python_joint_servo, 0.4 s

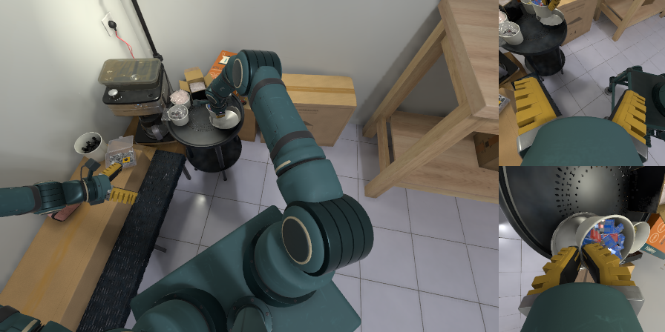R joints 15 77 -3 63 133 -21 -49, 708 -306 598, 33 -10 -94, 89 -29 34, 1. L joints 21 53 4 108 49 39 32, 505 112 740, 4 -80 -60, -100 -7 3, 87. Torso joints 18. Camera 63 -36 1395, 38 -26 -89, -56 -83 0
right.servo_j([0.268, 1.337, -0.060, 1.092, 2.315, -0.359, -0.859])
right.gripper.move(0.001)
left.servo_j([0.364, 0.927, 0.077, 1.883, 0.862, 0.681, 0.557])
left.gripper.move(0.087)
torso.move(0.018)

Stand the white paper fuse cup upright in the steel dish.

right.servo_j([0.322, 1.356, -0.060, 1.111, 2.297, -0.328, -0.860])
right.gripper.move(0.000)
